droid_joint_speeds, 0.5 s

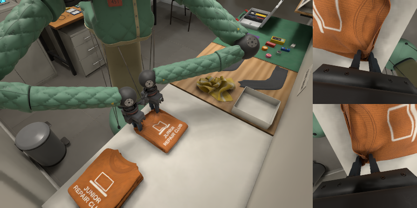R joints 73 44 -108 124 51 -66 -31, 570 -105 817, 17 10 -98, 84 50 20, 23. L joints 64 31 -102 125 48 -91 40, 497 18 817, 17 10 -98, -84 -50 -20, 23. Torso joints 773. Base. Camera 1057 -200 1586, -60 24 -77, 37 93 0

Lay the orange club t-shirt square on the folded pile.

[-0.05, 0.04, 0.02, 0.03, -0.21, 0.08, 0.06, 0.95, 0.02, -0.04, -0.06, 0.01, -0.15, -0.11, 0.06, 0.95, 0.000, 0.000, 0.000, 0.000]
